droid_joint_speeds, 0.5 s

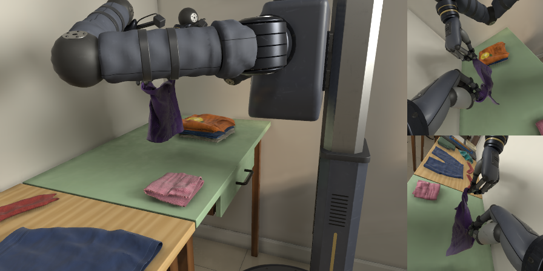R joints 59 34 -31 116 80 -99 1, 462 -107 1083, 0 1 -100, 43 90 1, 0, tips 18 41 124, 23 52 126, 8 52 126, -12 47 122, -28 49 109. L joints 87 40 -69 110 98 -72 -5, 463 48 1083, 0 0 -100, -25 97 0, 0, tips 15 -48 121, 23 -59 126, 3 -53 125, -12 -49 122, -28 -50 109. Torso joints 684. Base. Camera -70 824 1201, 39 -87 -31, -92 -39 -4

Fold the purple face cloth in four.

[0.00, 0.01, 0.00, 0.00, 0.00, 0.00, -0.01, 1.00, 0.000, 0.000, 0.000, 0.000, 0.000, 0.000, 0.000, 0.000, 0.000, 0.000, 0.000, 0.000, 0.000, 0.000, 0.000, 0.07, 0.05, -0.07, 0.20, -0.34, 0.04, 0.69, 1.00, 0.000, 0.000, 0.000, 0.000, 0.000, 0.000, 0.000, 0.000, 0.000, 0.000, 0.000, 0.000, 0.000, 0.000, 0.000, 0.000, 0.000, 0.000, 0.000]
